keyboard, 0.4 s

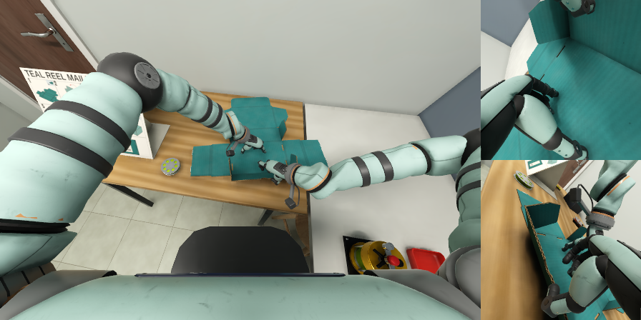R 95 524 241, -14 98 14, -67 -20 72, 23, tips 13 15 89, 13 65 91, 5 37 62. L 55 569 368, -2 99 10, -100 -2 -6, 57, tips 9 7 103, 12 -89 104, 5 -37 62. Base. Head 0 53. Camera 580, 0 87 50, 100 0 0

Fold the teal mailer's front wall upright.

R> d3 f2 s27 x3 L> f1 w2 x4 index 1 0 -1
